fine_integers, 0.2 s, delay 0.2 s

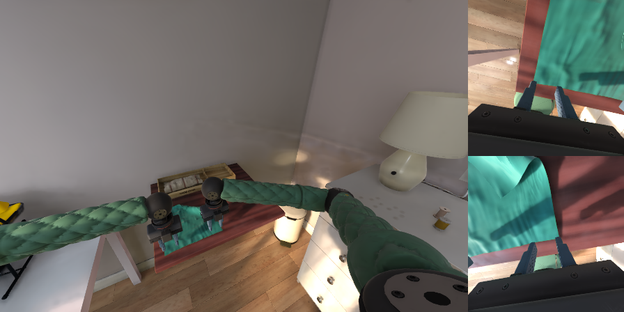R 611 -187 44, 0 0 -100, 2 -100 0, 38. L 607 5 44, 0 0 -100, 2 -100 0, 38. Base. Camera 145 -43 651, 79 -39 -47, -45 -89 0
61077,-18664,4383,-31373,-238,-26,3797,60738,485,4401,-31409,-262,-28,3788,0,0,0

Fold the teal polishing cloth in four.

60983,-18661,3493,-31407,-240,9,3797,60624,460,3477,-31411,-263,-21,3788,-2,-4,0
